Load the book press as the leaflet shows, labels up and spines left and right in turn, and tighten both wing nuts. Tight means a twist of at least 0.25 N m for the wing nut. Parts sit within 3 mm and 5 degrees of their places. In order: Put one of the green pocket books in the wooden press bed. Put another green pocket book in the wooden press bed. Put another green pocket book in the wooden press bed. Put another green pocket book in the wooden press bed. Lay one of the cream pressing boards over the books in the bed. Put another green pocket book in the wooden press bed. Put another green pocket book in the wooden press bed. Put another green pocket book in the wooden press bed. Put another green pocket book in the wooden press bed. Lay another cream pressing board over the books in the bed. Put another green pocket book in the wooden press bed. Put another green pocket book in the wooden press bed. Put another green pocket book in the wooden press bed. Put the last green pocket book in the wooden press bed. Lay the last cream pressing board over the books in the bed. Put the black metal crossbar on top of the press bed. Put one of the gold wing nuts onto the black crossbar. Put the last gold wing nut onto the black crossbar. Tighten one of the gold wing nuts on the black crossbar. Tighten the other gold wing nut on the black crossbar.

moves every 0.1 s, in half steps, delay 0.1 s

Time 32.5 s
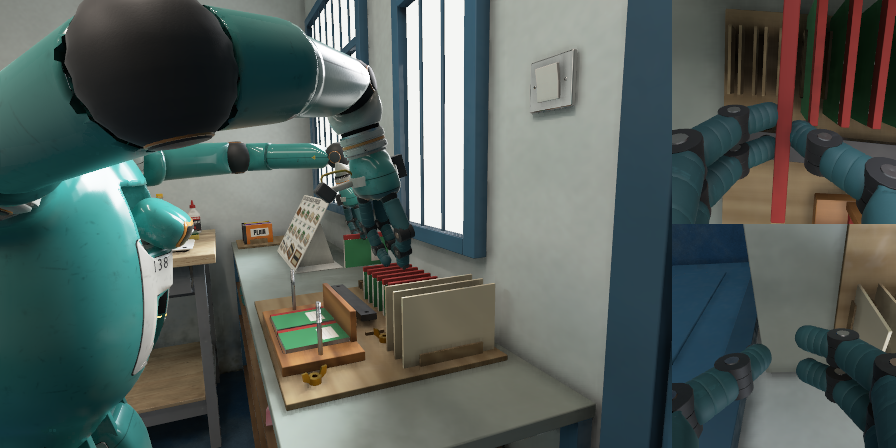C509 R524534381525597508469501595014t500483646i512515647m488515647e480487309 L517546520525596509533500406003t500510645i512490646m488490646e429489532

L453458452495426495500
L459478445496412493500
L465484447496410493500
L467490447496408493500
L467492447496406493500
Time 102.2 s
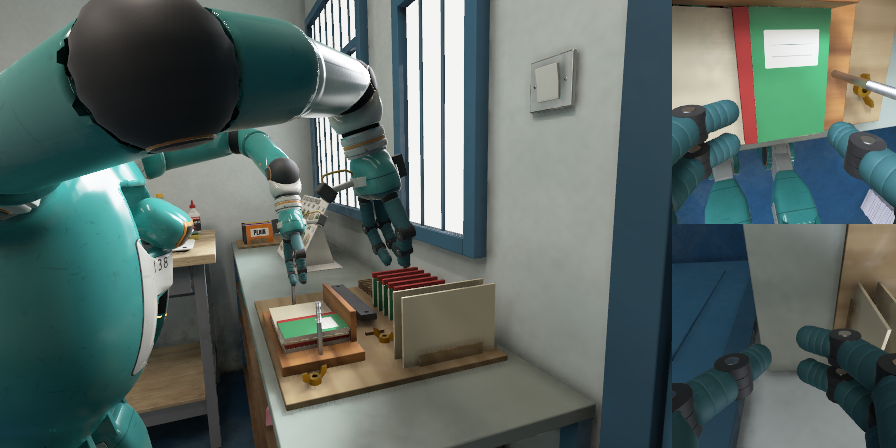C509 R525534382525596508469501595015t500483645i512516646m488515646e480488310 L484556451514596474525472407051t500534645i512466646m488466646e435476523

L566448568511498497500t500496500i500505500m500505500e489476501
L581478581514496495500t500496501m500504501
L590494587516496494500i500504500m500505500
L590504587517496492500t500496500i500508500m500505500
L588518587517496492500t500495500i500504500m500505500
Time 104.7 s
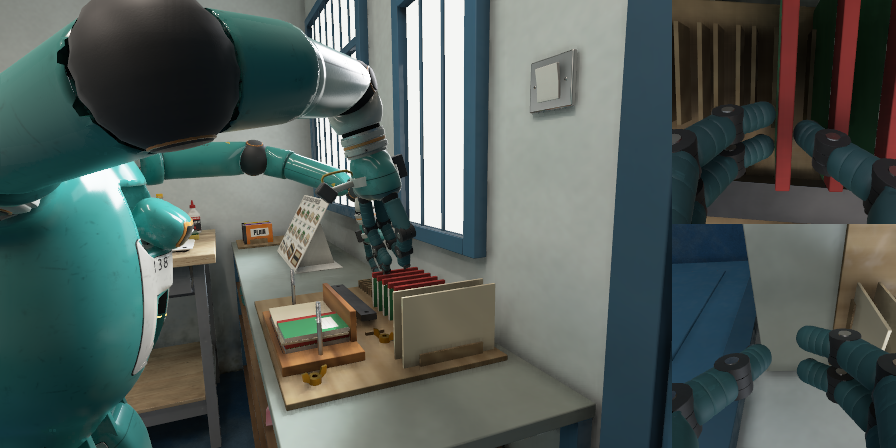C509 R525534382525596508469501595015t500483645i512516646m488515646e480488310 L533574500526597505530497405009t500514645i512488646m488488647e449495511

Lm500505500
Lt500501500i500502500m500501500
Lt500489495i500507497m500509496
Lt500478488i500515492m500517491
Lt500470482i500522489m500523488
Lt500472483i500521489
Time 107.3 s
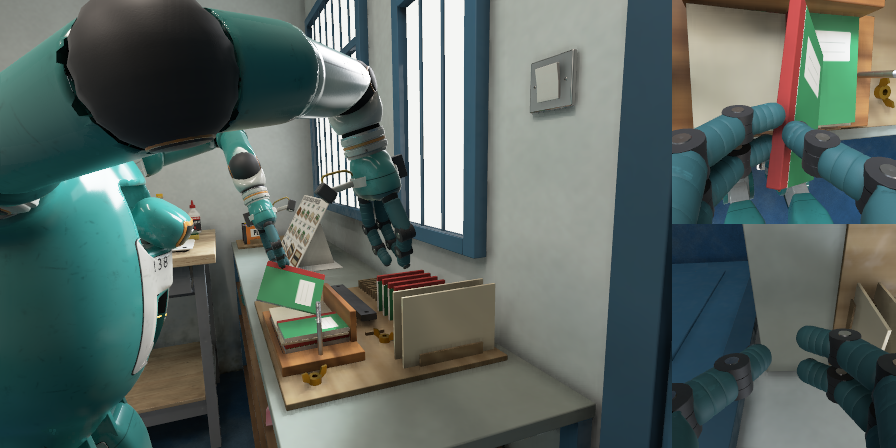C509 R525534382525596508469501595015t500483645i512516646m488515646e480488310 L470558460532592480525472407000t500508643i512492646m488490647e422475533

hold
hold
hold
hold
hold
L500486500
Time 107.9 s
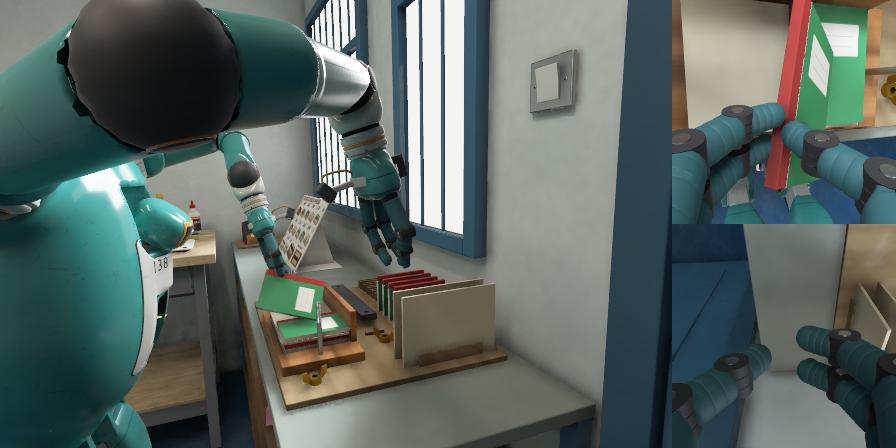C509 R525534382525596508469501595015t500483645i512516646m488515646e480488310 L470560460532592480525471407000t500507643i512492646m488489647e423476533

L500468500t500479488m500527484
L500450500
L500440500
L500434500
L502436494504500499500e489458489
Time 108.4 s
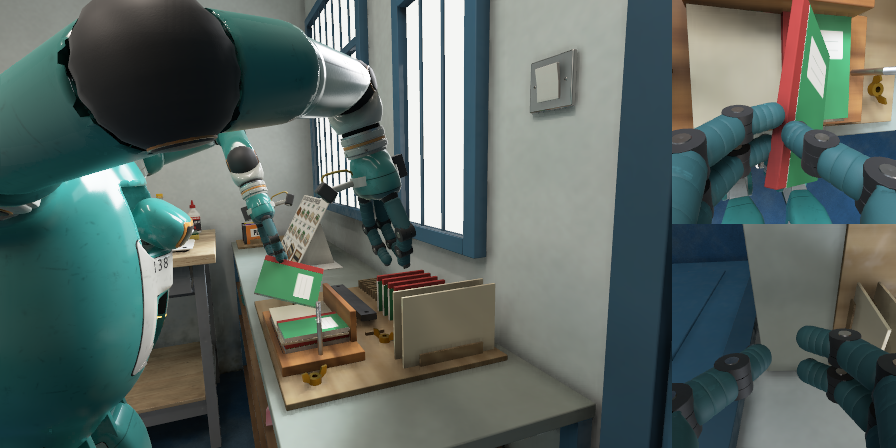C509 R525534382525596508469501595015t500483645i512516646m488515646e480488310 L470548460532593480525471407000t500507643i512492646m488490647e418469534

L504452472524498496500
L506472450545496496500
L507486436556494493500
L508496434559494489500
L506502433561494490500i500520489m500528483e596462304
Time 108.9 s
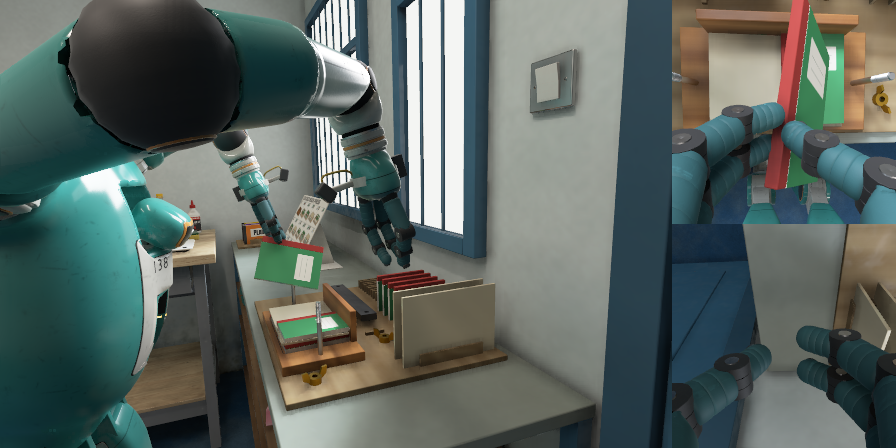C509 R525534382525596508469501595015t500483645i512516646m488515646e480488310 L471539450537592514527503404000t500507643i512492646m488490647e441455504

L505508437558494491500e570480299
L503520445552496492500
L502540457541496495500
L503552476522498496500
L500560492
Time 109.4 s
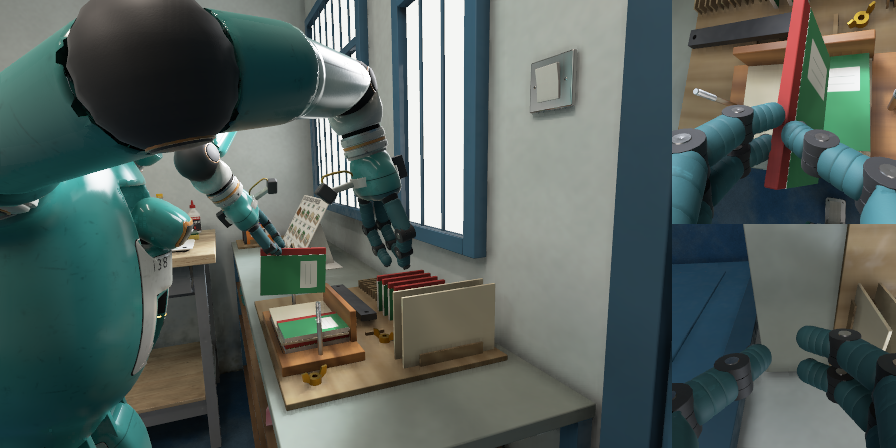C509 R525534382525596508469501595015t500483645i512516646m488516646e480488310 L473544437542572555533544417000t500507643i512492646m488490647e453458462

L498566499
L498564499
L499548498t500480489
L501532498
L500516500500500500500
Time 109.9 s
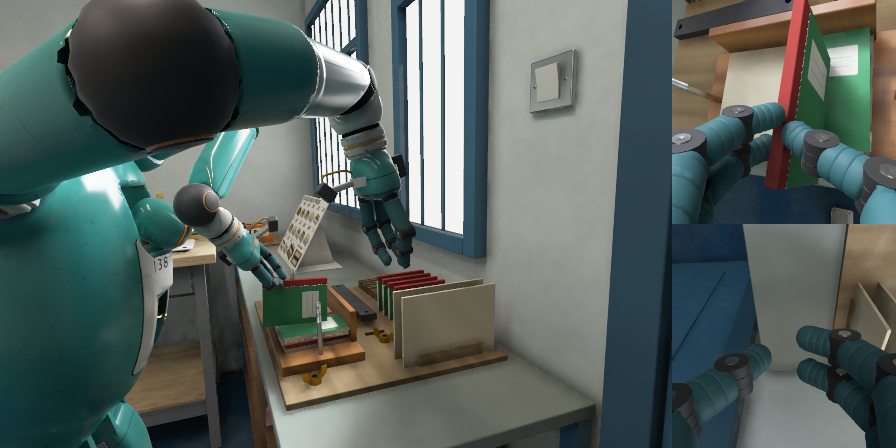C509 R525534382525596508469501595015t500483645i512516646m488516646e480488310 L473559436543571556533545417000t500507643i512492646m488490647e457468458

Lt500484492i500515492m500522487
Lt500495498i500505498m500508497
Lt500501500i500499500m500499500
Lt500503500i500498500m500498500
L499504502t500504500i500497499m500498499
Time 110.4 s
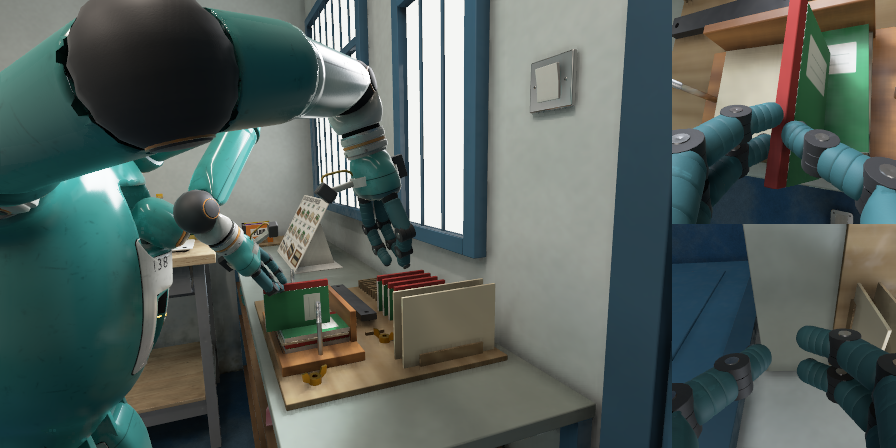C509 R525534382525596508469501595015t500483645i512516646m488516646e480488310 L473560436543571556534545417003t500508643i512490646m488487648e457469458

Lt500504500i500497500m500498499
Li500497500
Lt500501500i500497501
L500500500498500501500i500497501
L499500502486500505500
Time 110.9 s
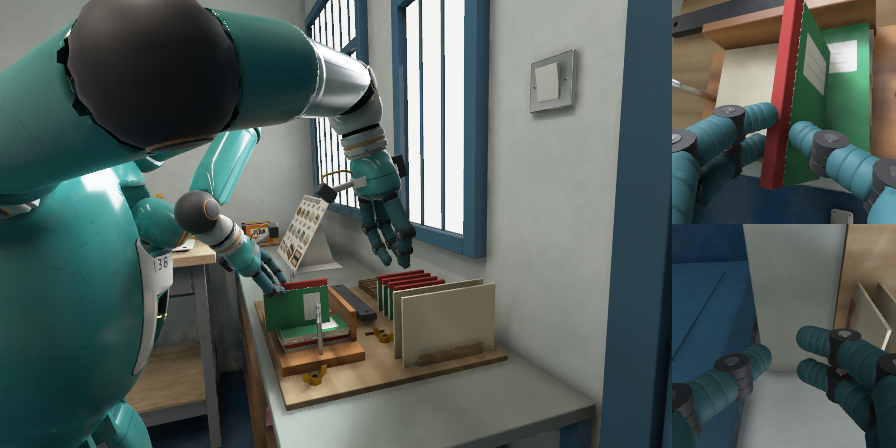C509 R525534382525596508469501595015t500483645i512516646m488516646e480488310 L473561437542572555533544417010t500512643i512487646m488484647e458469458

L501498504473502509500
L502498507465502515500
L504502507460502516500
L506504508458502515500
L506506510458502515500m500502499e478506610
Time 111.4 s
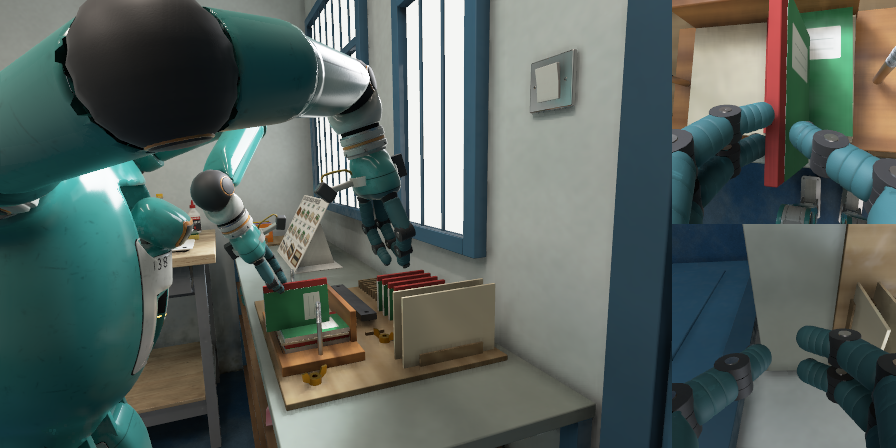C509 R525534382525596508469501595015t500483645i512516646m488516646e480488310 L473560437535588532529523407010t500512643i512486645m488483647e455466482

L504508509461502514500i500499502m500501500e475512597
L504504507468502512500
L503498505482502505500m500499500
Lt500501502i500503500m500505499
Lt500500502i500505500m500506499
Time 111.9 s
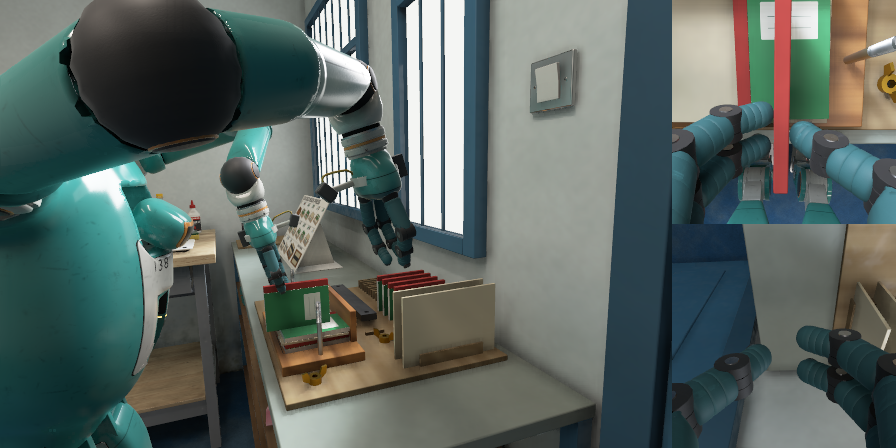C509 R525534382526596508469501595015t500483645i512516646m488516646e480488310 L473561438526596507526500403010t500512644i512486646m488485647e451469499

Lt500499502
L500500500t500497501i500505500m500505500
L500496500t500501500i500499500m500505500
L500482500499500502500t500489495i500508497m500507497
L500462500t500478488i500517492m500515492
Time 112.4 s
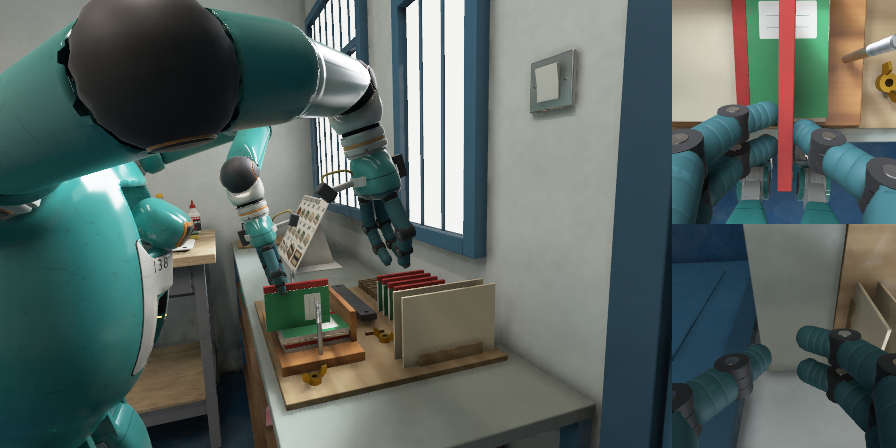C509 R525534382525596508469501595015t500483645i512516646m488516646e480488310 L473561438525596507526500403007t500514646i512489647m488491647e450468499

L500446500t500470482i500524488m500520489
L500438500t500472483m500520489
L499436502i500523488m500521489e475458508
L499436510498500499500
L493450542487500496500
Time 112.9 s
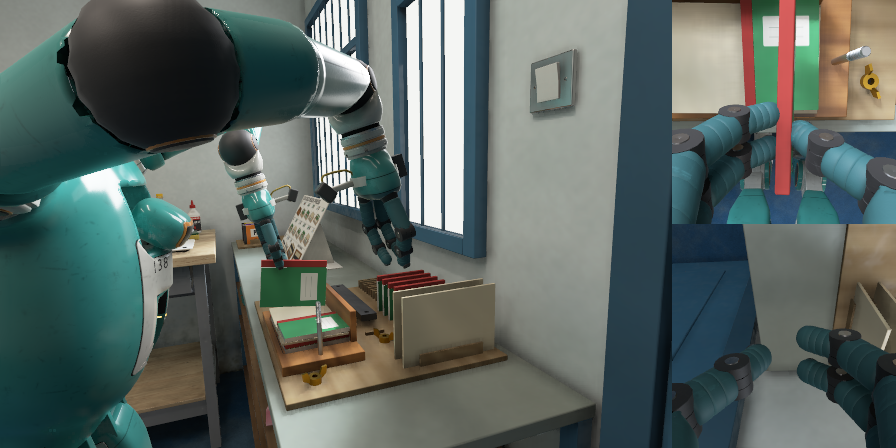C509 R525534382525596508469501595015t500483645i512516646m488516646e480488310 L473545438525597506526499403003t500510644i512490646m488491646e444458502

L486468579473500493500
L482488603465500490500
L482504601466500488500e364540624
L488528565479500494500
L495546526492500498500
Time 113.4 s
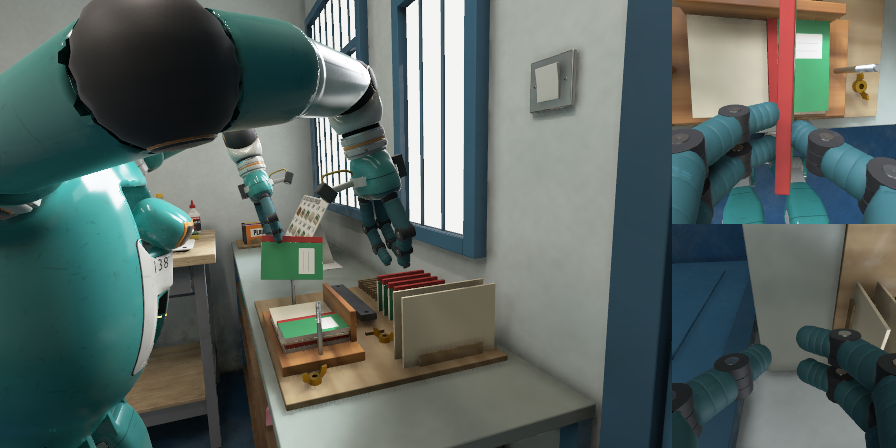C509 R525534382525596508469501595015t500483645i512516646m488516646e480488310 L470541459532593481525472407003t500510644i512490646m488491646e416465533

L501554504498500499500
L502552501
L499552502
L498550499
L500544500
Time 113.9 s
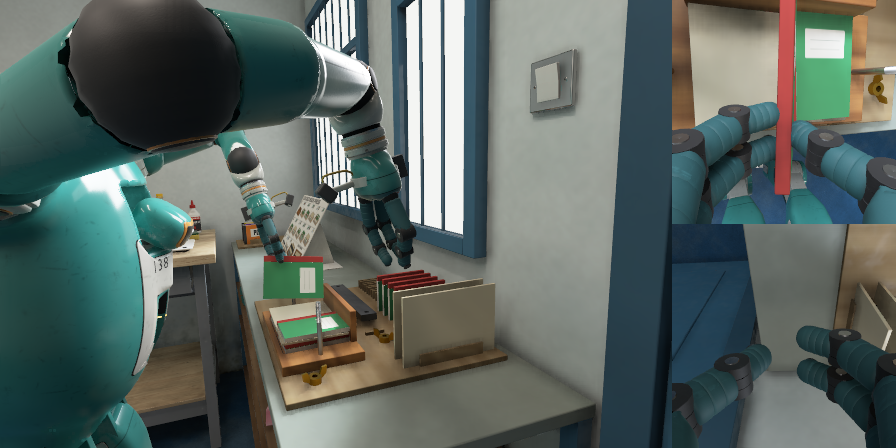C509 R525534382525596508469501595015t500483645i512516646m488516646e480488310 L469556461532592479525471408003t500510644i512490646m488491646e420474534

L500534500e513516497
L500518500
hold
hold
hold
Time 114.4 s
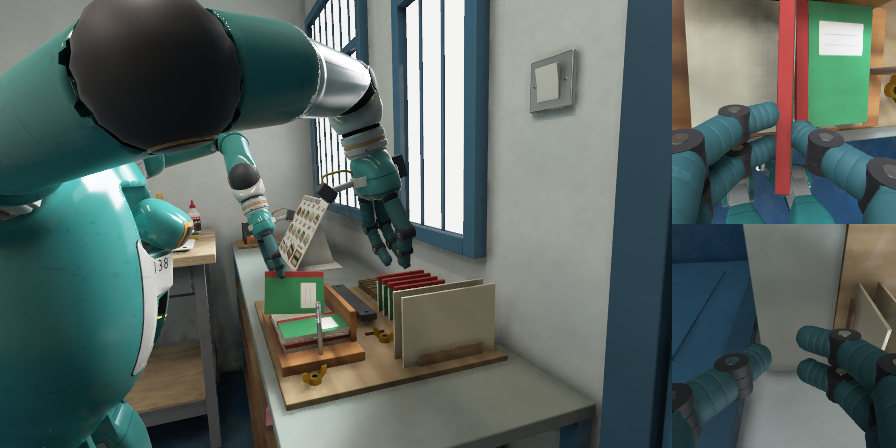C509 R525534382525596508469501595015t500483645i512516646m488516646e480488310 L469561461532592479525471408003t500510644i512490646m488491646e422476534

hold
L506508502508500494500
L512514501516498488500
L512516501516498488500
L510514501511498491500t500480489i500518491m500516492
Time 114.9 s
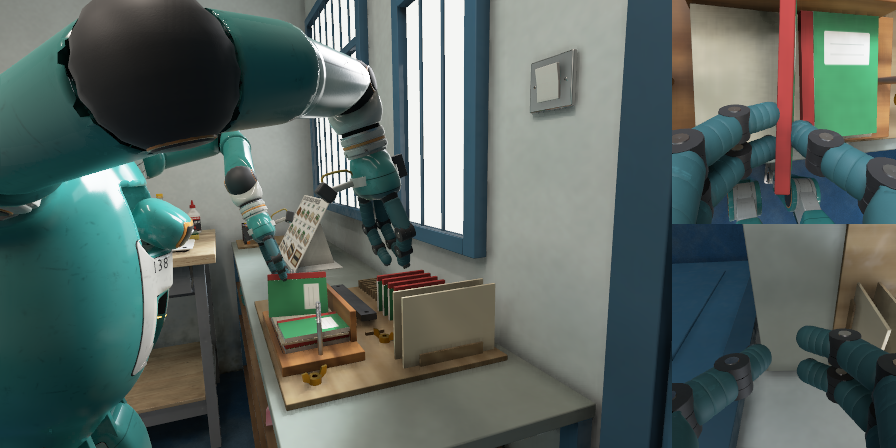C509 R525534382525596508469501595015t500483645i512516646m488516646e480488310 L471563461539591488524477406003t500510644i512490646m488491646e426479532

L504510501t500493497i500506498m500506498
Lt500501500i500499500m500499500
L500500500501500498500t500502500i500498500m500498500
Lt500503500i500497500m500497500
Lt500504500i500496500m500496500
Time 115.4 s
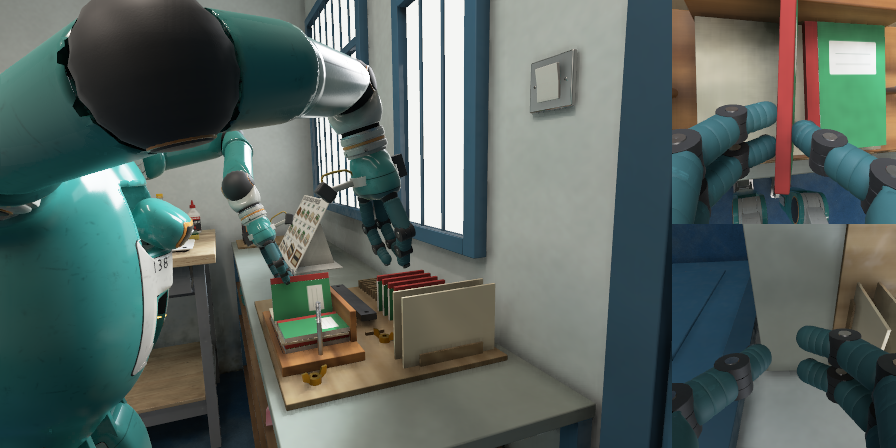C509 R525534382525596508469501595015t500483645i512516646m488516646e480488310 L472565461541591490523479405008t500513645i512488647m488489646e427480531

Lt500512500i500489500m500488500
Lt500509500
Lm500492500
hold
L500502500499500502500t500504501i500496500m500495501
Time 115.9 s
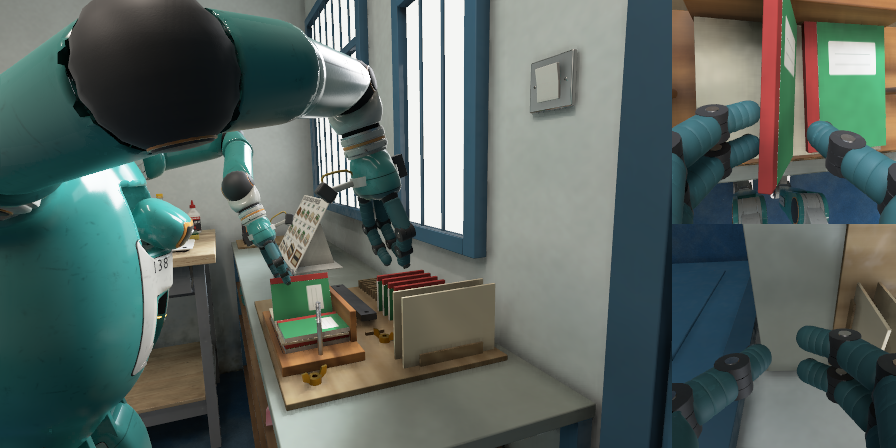C509 R525534382525596508469501595015t500483645i512516646m488516646e480488310 L472565461541591490523479405029t500523645i512477647m488478646e427480531

L501508498495502509500t500513501i500488500m500488501
L502514499491502516500m500488500
L500516508489502518500
L497520518489502518500
L495524526489502518500m500498500
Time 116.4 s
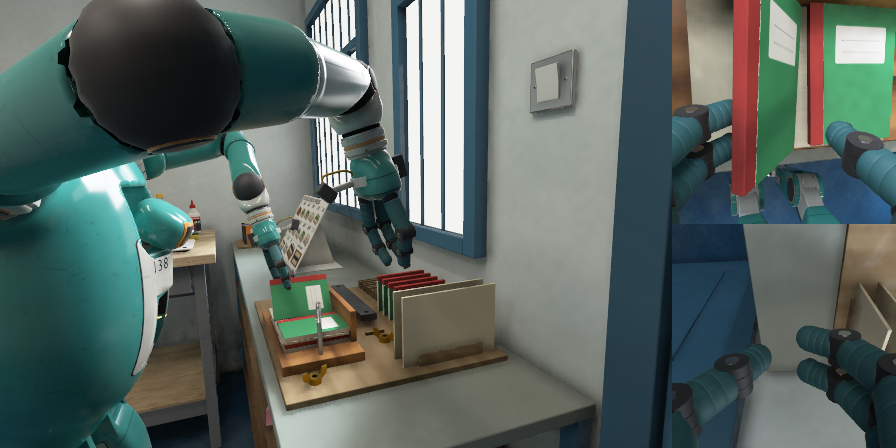C509 R525534382525596508469501595015t500483645i512516646m488516646e480488310 L472569463529594482525475406053t500536646i512465647m488466647e426480533

L494530529489502518500e483502510
L495536532489502518500
L496538530491502518500
L493536527494502513500
L492526523
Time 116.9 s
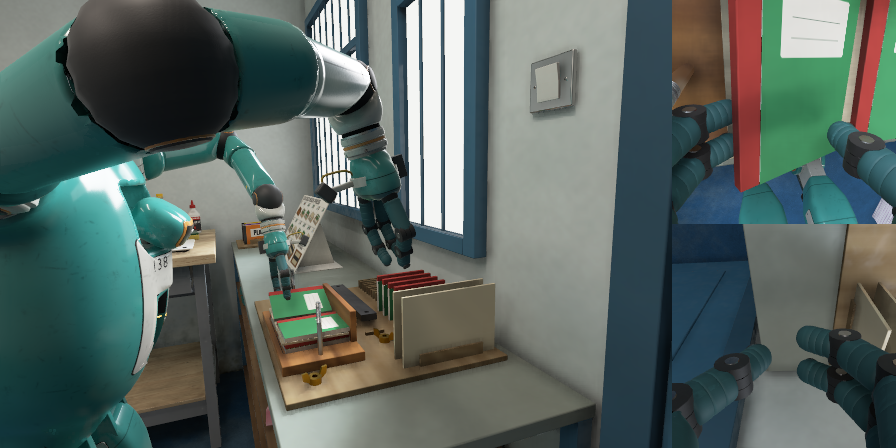C509 R525534382525596508469501595015t500483645i512516646m488516646e480488310 L470578470513596473528471408054t500536646i512465647m488465647e422483535

L491516526i500499499
L490506530
L492502521
hold
hold
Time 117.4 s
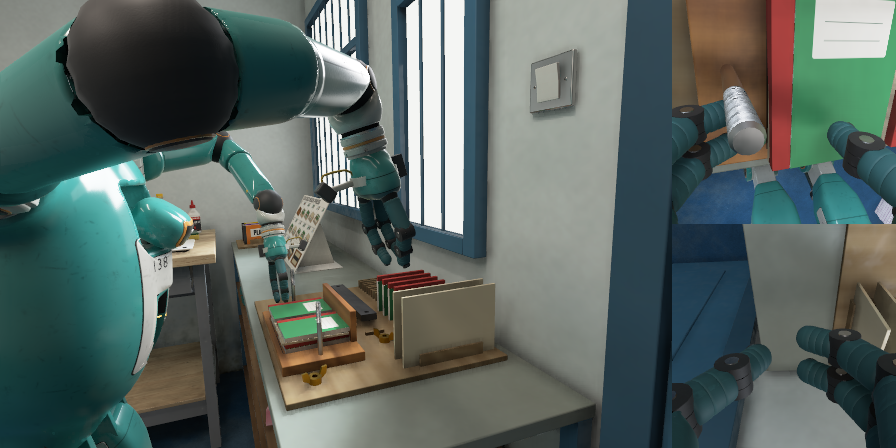C509 R525534382525596508469501595015t500483645i512516646m488516646e480488310 L468580476513595473528471409054t500536646i512464646m488465647e418484538

Li500501501
hold
hold
L498500483
L498500468
L509500469
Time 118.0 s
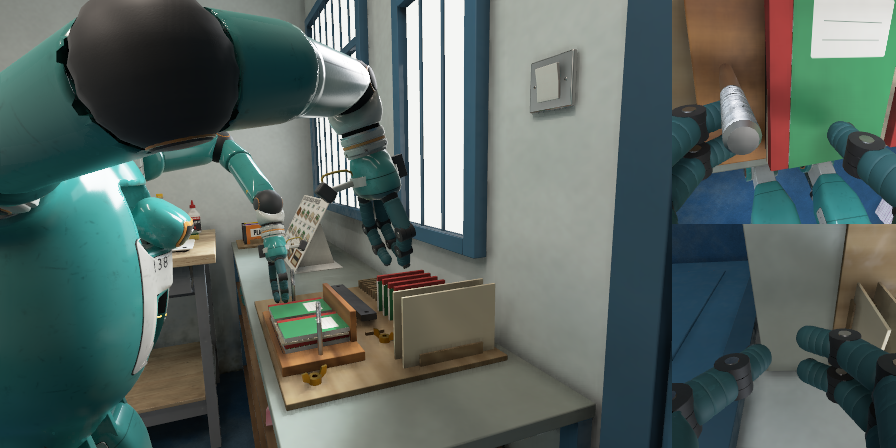C509 R525534382525596508469501595015t500483645i512516646m488516646e480488310 L468580473513595473528471408054t500536646i512465647m488465647e420485536

L518500480
L515500490
L507500496
hold
L502498501
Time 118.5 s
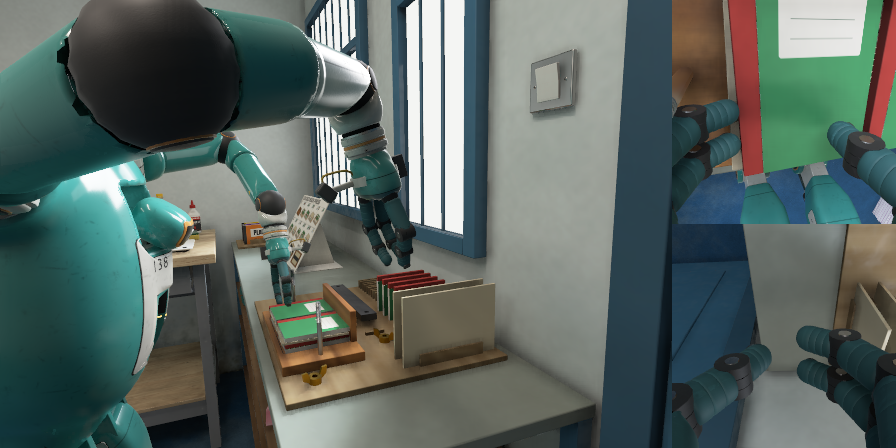C509 R525534382525596508469501595015t500483645i512516646m488516646e480488310 L470580469513596474528471408054t500536646i512465647m488465647e424485535

L496492505
L493482509e486482506
L493462509e482470505
L496440505t500499500i500501500m500501500
L514416510502500499500
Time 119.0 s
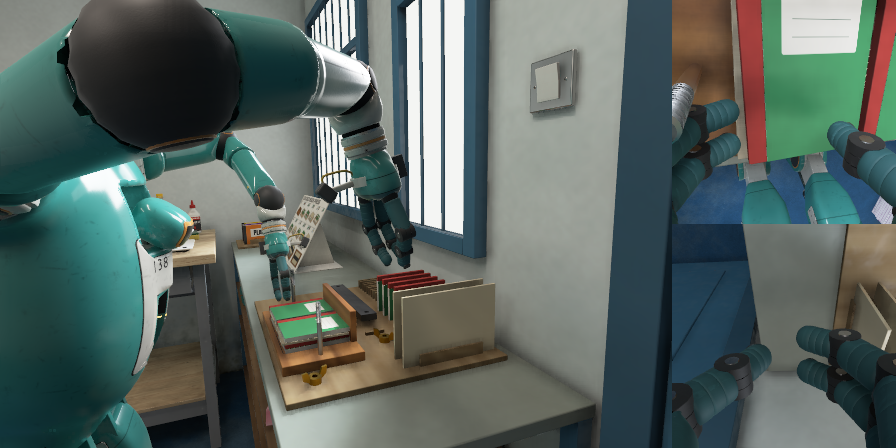C509 R525534382525596508469501595015t500483645i512516646m488516646e480488310 L469574471513595473528471408054t500536646i512465647m488465647e420480536

L537408516504498499500t500495500i500505500m500504500
L574432525509498496500t500495500i500506500m500505500
L611464535514498495500t500494500i500506500m500505500e548488468
L627486537516498496500t500494500i500506500m500505500e566498458
L627494537516498494500t500494500i500506500m500505500e569508455
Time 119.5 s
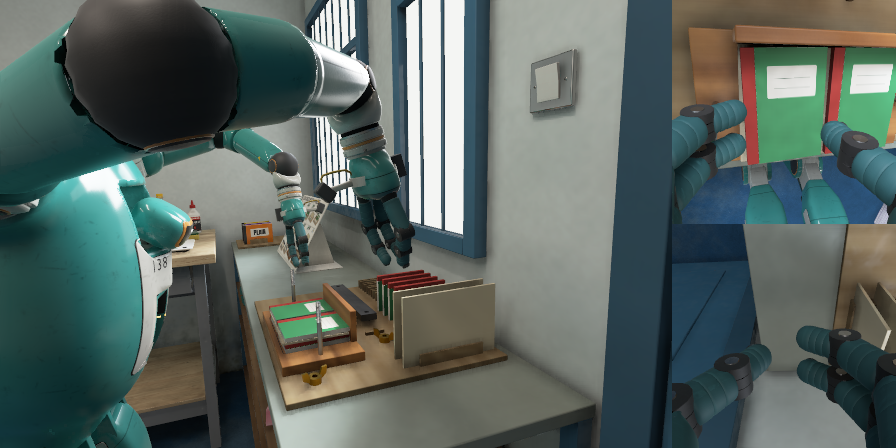C509 R525534382525596508469501595015t500483645i512516646m488516646e480488310 L492556479517597483528479407041t500529646i512472647m488470647e426474530

L624504539516498494500t500494500i500506500m500505500e572518451
L626512539517496492500t500494500i500506500m500505500
L626522539517496492500t500494500i500506500m500505500
L622530538517498492500t500494500i500506500m500505500
L611534535516498494500t500495500i500505500m500505500
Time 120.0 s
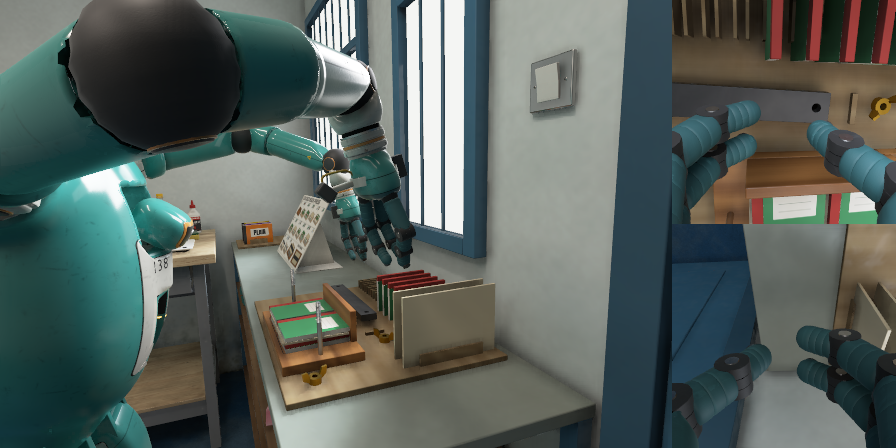C509 R525534382525596508469501595015t500483645i512516646m488516646e480488310 L524559488522598496529490405026t500521646i512479647m488477647e446483514

L593536530514496494500m500505500
L557538518t500497499i500503499m500502499
L525540509t500499500i500501500m500504500
L509526505503500497500
Lt500501500m500502500
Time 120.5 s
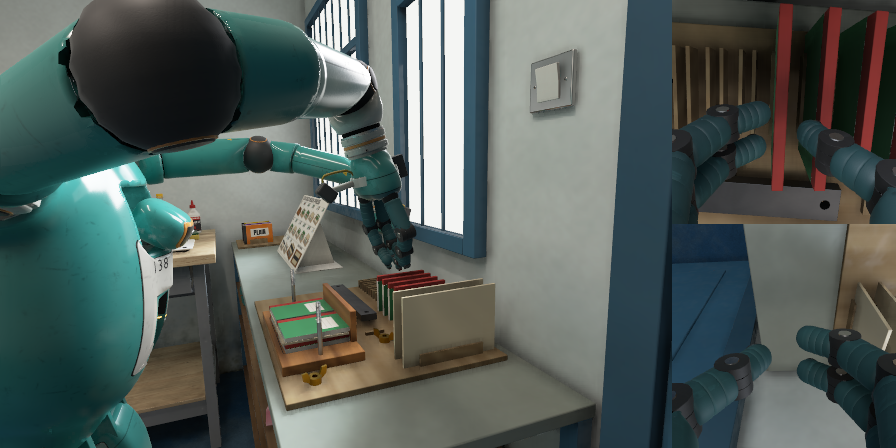C509 R525534382525596508469501595015t500483645i512516646m488516646e480488310 L541568494525597504530496405016t500517646i512484647m488483647e455495501

Lm500501500
hold
hold
L499500502
L499502502
L499512502
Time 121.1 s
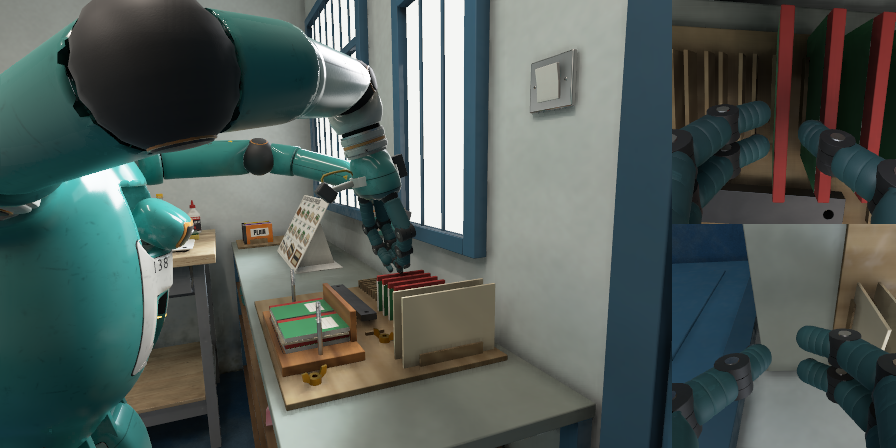C509 R525534382525596508469501595015t500483645i512516646m488516646e480488310 L541568494526597504530496405017t500518645i512484647m488484647e454494502

L498522501
L498524501
L500520500t500496500i500505500m500504500
L502512501t500495500i500506500m500505500
Lt500495500i500506499m500505500
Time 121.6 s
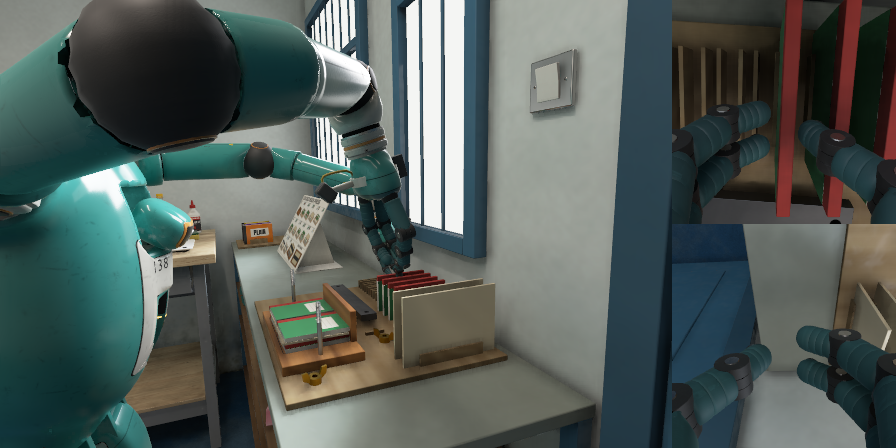C509 R525534382525596508469501595015t500483645i512516646m488516646e480488310 L541574494526597505530496405014t500516645i512485647m488485647e455498501

Lt500495500i500507499m500505500
Lt500495500i500506500m500505500
Lt500500499i500501500m500505500
Lt500489495i500508496m500508496
Lt500478488i500516491m500516492
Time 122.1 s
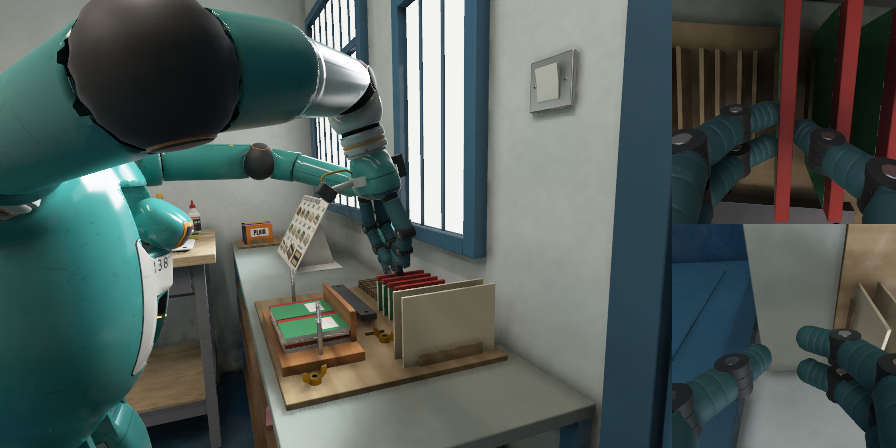C509 R525534382525596508469501595015t500483645i512516646m488516646e480488310 L541574494526597505530496405006t500514646i512490648m488490647e455498501

Lt500469482i500522488m500521488
Lt500471482
L498496499m500521489
L497482497502500501500t500472483
L493466496506500502500i500522488
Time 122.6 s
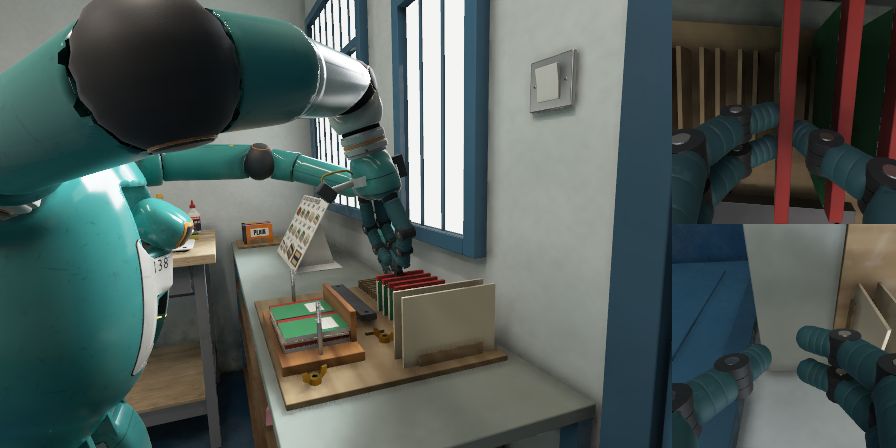C509 R525534382525596508469501595015t500483645i512516646m488516646e480488310 L541573494525597505530497405003t500511645i512491646m488491646e455496502

L485454494
L475444491502500501500
L464426488
L452412485e466422532
L447406481499498502500
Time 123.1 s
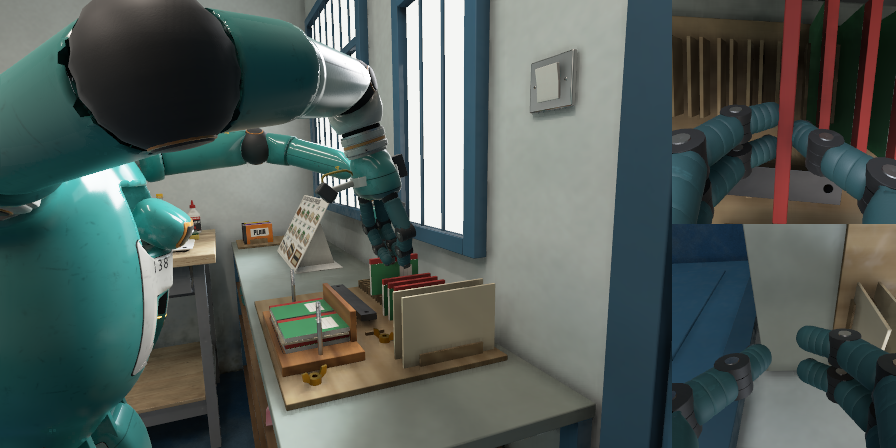C509 R525534382525596508469501595015t500483645i512516646m488516646e480488310 L532555491525596508531500405002t500511645i512491646m488491646e449481509

L446408479500490500500
L442430478499464498500
L444448478497436495500
L450470478495418495500
L456484479496412493500
